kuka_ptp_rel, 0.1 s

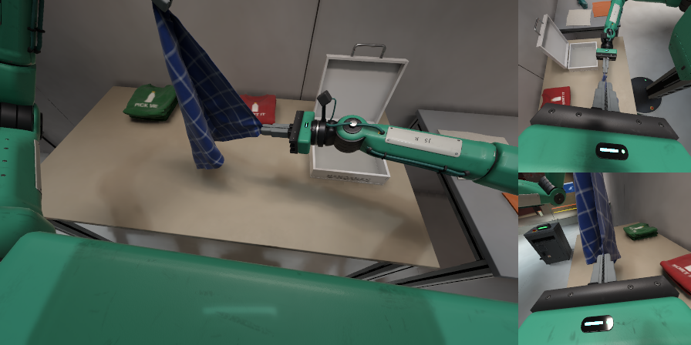R joints 76 42 -92 113 -34 10 -74, 533 47 1087, 13 98 -17, 99 -13 3, 2. L joints 79 47 -32 95 -60 102 -42, 540 234 1356, -3 -75 -66, -97 17 -16, 2. Torso joints 691. Base. Head 8 55. Camera 127 10 1471, 56 8 -82, 14 -99 0

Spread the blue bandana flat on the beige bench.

R: PTP_REL {A1 3.66, A2 0.74, A3 -2.04, A4 0.09, A5 -0.21, A6 3.60, A7 1.79}
R: GRIP(0.0)
L: PTP_REL {A1 -1.70, A2 1.66, A3 0.72, A4 1.43, A5 0.34, A6 -0.62, A7 -0.28}
L: GRIP(5.0)
